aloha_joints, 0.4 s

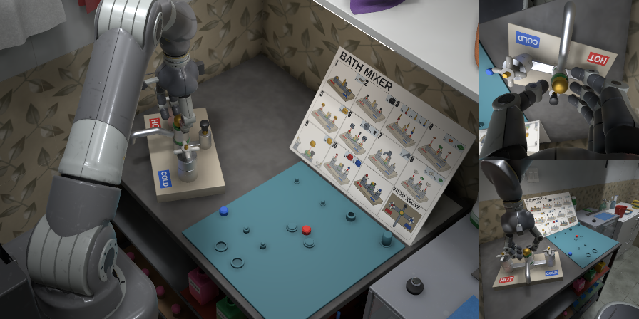R joints -33 49 7 81 -22 59 -45, 570 398 140, 0 1 -100, 32 95 1, 40, tips 0 -32 176, 30 30 178, 0 31 178, -30 30 178. Torso joints 878. Base. Camera -219 -719 1343, 47 53 -71, 75 -66 0
[-0.579, 0.858, 0.125, 1.411, -0.390, 1.022, -0.781, 0.26, 0.000, -0.032, 0.176, 0.030, 0.030, 0.178, 0.000, 0.031, 0.178, -0.030, 0.030, 0.178, 0.878, 0.000, 0.000, 0.000]

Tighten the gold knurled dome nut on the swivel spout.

[-0.556, 0.862, 0.160, 1.410, -0.426, 1.026, -0.926, 0.26, 0.000, -0.033, 0.176, 0.030, 0.030, 0.178, 0.000, 0.031, 0.178, -0.030, 0.030, 0.178, 0.878, 0.000, 0.000, 0.000]
